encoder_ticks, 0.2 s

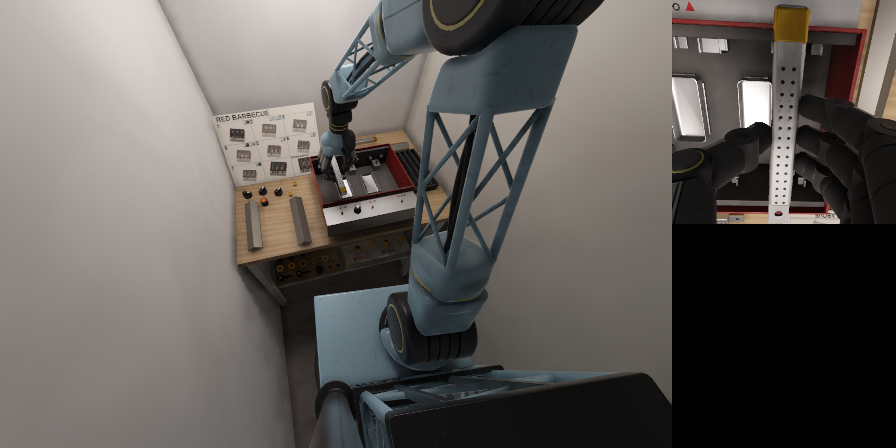R joints 1 20 13 113 -5 47 -81, 626 111 193, 0 2 -100, -11 99 2, 18, tips 0 -21 175, 30 20 178, 0 20 178, -30 20 178. Torso joints 498. Base. Camera 9 195 796, 53 -7 -84, -13 -99 0
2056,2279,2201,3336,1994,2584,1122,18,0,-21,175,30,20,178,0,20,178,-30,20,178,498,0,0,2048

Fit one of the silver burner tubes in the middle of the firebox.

2100,2296,2171,3312,1999,2589,1045,3,0,3,164,30,7,173,0,6,173,-30,7,173,498,0,0,2048
